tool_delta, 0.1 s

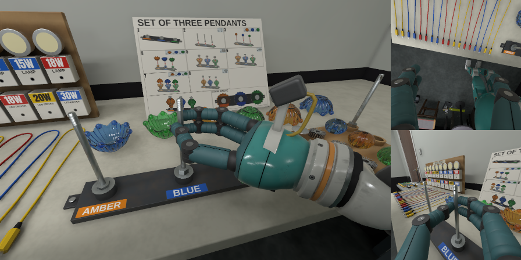R -16 121 201, -84 2 55, 55 0 84, 3, tips 0 -10 146, 12 11 146, -12 10 147. L -424 -51 13, 0 100 0, 93 0 37, 126, tips 0 75 145, 12 -74 147, -12 -74 147. Base. Head -18 32. Camera 241, 0 53 85, 100 0 0

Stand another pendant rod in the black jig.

R494500500500500500497t500510496i500492497m500491496 L500500500
